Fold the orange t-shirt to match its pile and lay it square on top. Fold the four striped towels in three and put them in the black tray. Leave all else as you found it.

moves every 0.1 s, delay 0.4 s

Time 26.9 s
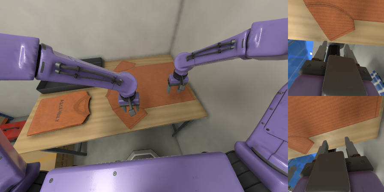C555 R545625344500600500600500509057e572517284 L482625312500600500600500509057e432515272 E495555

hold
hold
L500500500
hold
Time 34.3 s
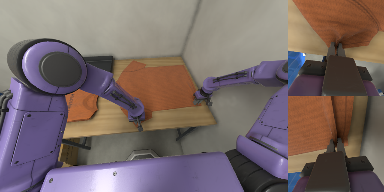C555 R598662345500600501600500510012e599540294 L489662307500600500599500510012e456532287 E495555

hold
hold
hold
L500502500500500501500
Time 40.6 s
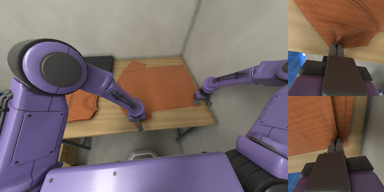C555 R598662345500600500600500510007e599540294 L489661307500600500599500510007e456532287 E495555

R494496479493500499500 L495496481494500499500
R493498478493500499500 L494499479494500499500
R493498477493500499500 L494499479494500500500
R493499476492500499500 L494499477494500500500
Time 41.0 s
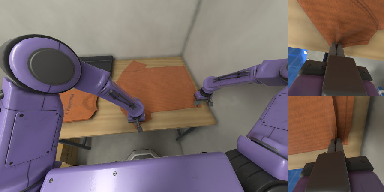C555 R596660340500600495599500510007e598538292 L487659303500600495600501509006e453530287 E495555

R494499475492500499500 L494499477494500500500
R494499474492500500500 L494499476494500499500
R493499473493500500500 L494499475494500499500
R493499473493500499500 L494500474494500500500
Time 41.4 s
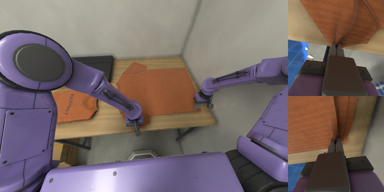C555 R594659331502599485600500510006e596535292 L486659295501599488600500509006e449529287 E495555

R494500472493500499500e497496499 L493500473494500500500
R494500471492500499500e498497499 L493500472494500500500e491502503
R494500471492500500500 L493499472494500499500e490502503
R494499472493500499500 L494500473494500500500e493502502
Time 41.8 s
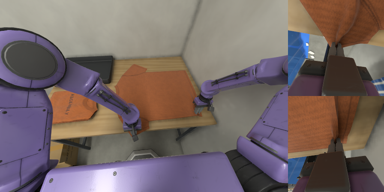C555 R591659322502597476600500510006e594533292 L483658286502598480600500509006e447529287 E495555

R494499475494500499500 L494500476495500500500
R496500480495500500500 L495500480496500500500
R498500485496500500500 L496500485
R499500492 L498500492498500500500
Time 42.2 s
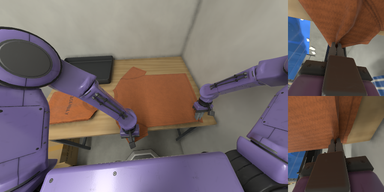C555 R590659312503595468600500510006e593532291 L481658277502597474600500509006e444529288 E495555

hold
hold
hold
hold
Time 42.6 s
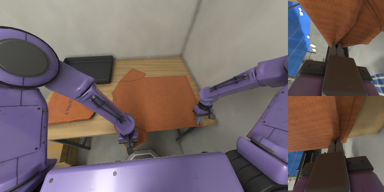C555 R588658305504593462600500510006e592531291 L480658269502595470600501509006e443529288 E495555

hold
hold
hold
hold
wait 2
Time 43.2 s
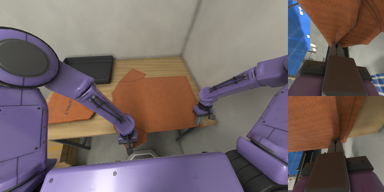C555 R588658305504593462600500510006e592531291 L480658269502595469600501509006e443530288 E495555

R500498500 L499495502
R500496501499500500500 L499489504
R499493503498500500500 L499482509499500499500
R499490505497500500500 L499477512498500499500
R499488506496500499500 L499472517
R499487508495500499500 L498469520498500500500
R499487508495500499500 L498468522497500500500
R499488509495500500500 L498470523497500500500
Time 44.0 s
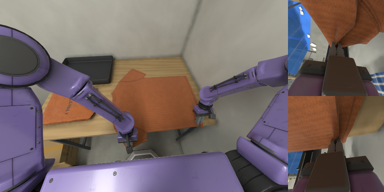C555 R588656306503592461600500510006e591530291 L479653272503595468600500509006e436527286 E495555

R499489509495500500500 L498472524497500500500e479499495
R499489510495500500500 L498475526497500500500
R499490511495500499500 L498477528
R498491512495500499500 L497479529498500500500
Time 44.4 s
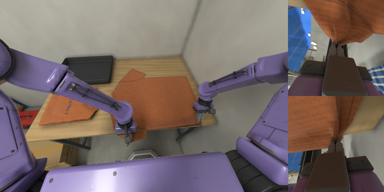C555 R588652308504590456600500510006e590530291 L479643278503594466600500509006e429524283 E495555

R498491513495500499500 L497479531498500500500
R498491513495500500500 L497480532497500500500
R498492514495500500500 L497481534497500500495
R498493515495500500500 L497483536497500500500e500508508
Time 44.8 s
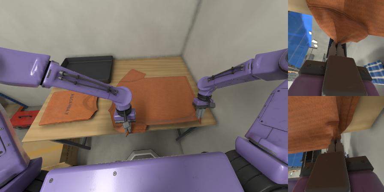C555 R587648312505587450600500510006e589531293 L478634288504593463600500510006e422524281 E495555

R498494516495500500500 L497486537e502510510
R498495516496500499500 L497489537498500500500
R499496516496500499500 L497493536
R499498515495500499500 L497497536499500500500
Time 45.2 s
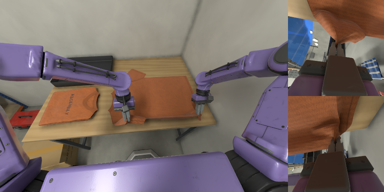C555 R587645317505583445600500510006e586533296 L477626300504592460600500510006e421525282 E495555

R499501515495500500500 L497503536
R498503515496500500500 L497508537501500500500
R498505516496499500500 L497513537
R498506515496500499500 L497516537502500500500e510525518
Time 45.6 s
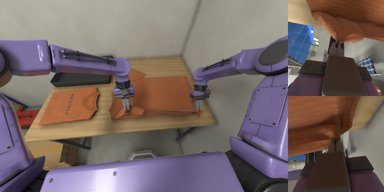C555 R586643323506580440600500510006e584536300 L476621314504590457600500510004e423529286 E495555

R499507515495500499500 L497519536
R499507514496500500500 L497521535502500500500
R499508513496500500500 L497522533502500501500
R499508512496500500500 L498523530503500501500
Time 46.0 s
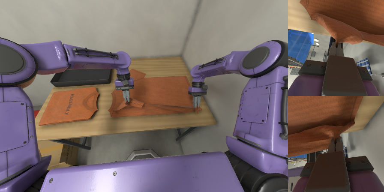C555 R585644329506576435600500510006e581543304 L474623327504590457600500510005e427535291 E495555

R499509511496500499500 L499524527504500501500
R499509510496500499500 L498527525504500500500
R499511509496500499500 L498530523504500500500
R499511508496500500500 L498533522504500500500
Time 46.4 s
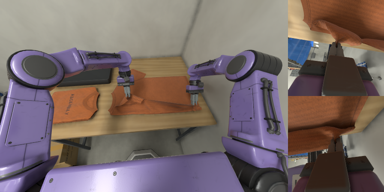C555 R585646334507572431600500510006e578551309 L473631341504591458600500510005e432546298 E495555

R499512507497500500500 L499532519
R500511506497500500500 L500529516503500501500
R500509504 L499523511
R500506502498499500500 L500517507503500500500
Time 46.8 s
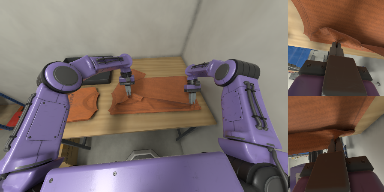C555 R584650338507568427600500510006e575561312 L473641350504592462600500509005e437557302 E495555

L499510504
hold
R500500500
hold
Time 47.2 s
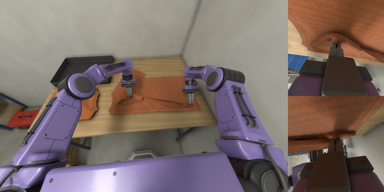C555 R584654340507565424600500509007e574570314 L472652357503594465600500509005e442570304 E495555

hold
hold
R500498499 L500495498498500500500
R500497497 L501490495497500500500
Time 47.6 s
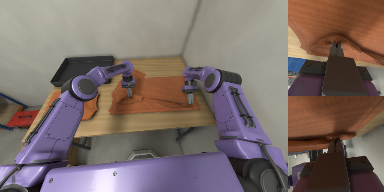C555 R584655341508564424599500510007e573571314 L472654358504594466600500509005e442570304 E495555

R501495495499500499500 L501483490494500500500
R501494493498500499500 L501478485492499500500
R501492491497501499500 L501473481490499499500
R501492490497501500500 L501470478489500499500
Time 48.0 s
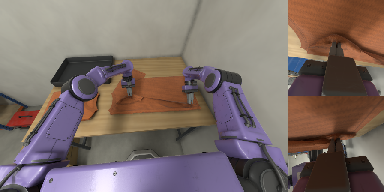C555 R584654340508564424599500510006e574570314 L472653357504593465600500509005e442570304 E495555

R501492489497500500500 L501469476488500499500e491488500
R501492489497500500500 L502470475487500499500
R501492488497500499500 L502472474487500499500
R501492489497500499500 L502474472488500499500
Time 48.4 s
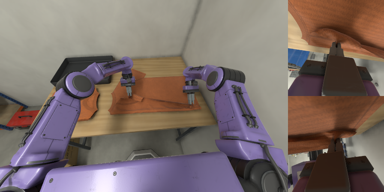C555 R584652338508562422600500510006e574568314 L473645352505590456599500510005e441566304 E495555

R501494488497500500500 L502475471488500499500
R501494488497500500500 L502476469488500499500
R501494488497500500500 L502477468488500499500
R501494489497500500500 L502478468489500499500
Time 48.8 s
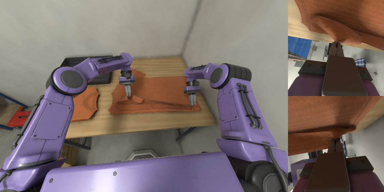C555 R585649334508559420600499510006e575564313 L474634342506582443599500510004e437561303 E495555

R501495489497500500500 L502481469490500499500
R501496490497500500500 L502484472491500499500
R501497493e504496498 L502488477493500500500
R500498495498500499500e504498498 L501492484495500500500
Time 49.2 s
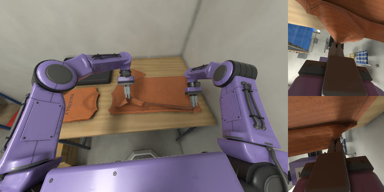C555 R585647329508556418600500510006e575561312 L474625331507573432599500510004e433554301 E495555

R500499497e503499499 L500496491497500500500
Re501500500 L500498496e496502500
hold
hold
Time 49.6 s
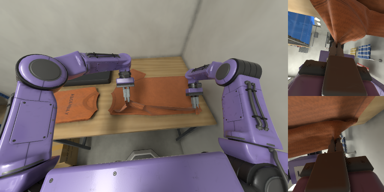C555 R585646326508553416600500510006e577558312 L475619321507565425599501510004e430548299 E495555

hold
hold
hold
hold
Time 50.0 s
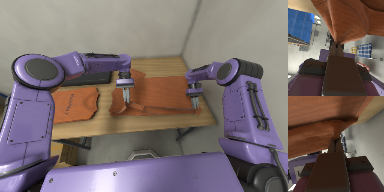C555 R585645326509553415600499510006e577558312 L475619320507564424599500510004e429548299 E495555

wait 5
R500500499 L500500499 B501500500
R500500497 L500500497 B502500500
R500500496 L500500496 B504500500
R501500495 L500500495 B505500500
R501500494 L500500494 B506500500
R501500492 L501500492 B506500500
R501500491 L501499491 B507500500
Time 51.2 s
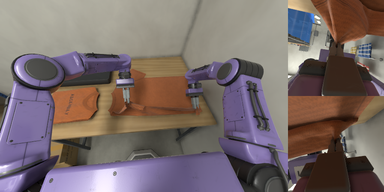C555 R585645325509553415600499510006e577558312 L476619319507564424599500510004e428548299 E495555

R501500490 L501499490 B509500500
R501499489 L501500489 B510500500
R501500488 L501500488 B511500500
R501500487 L501500487 B512500500
